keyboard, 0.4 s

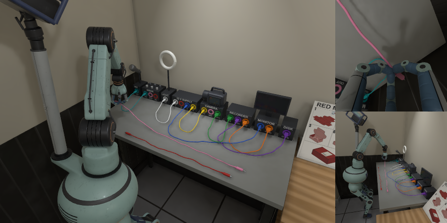R -337 696 1189, -12 99 10, -95 -14 28, 0, tips 0 -3 130, 9 7 131, -8 4 130. Base. Camera 786, -2 54 84, 100 4 0

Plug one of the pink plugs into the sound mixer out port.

> d19 f1 w15 e14 l1 z10
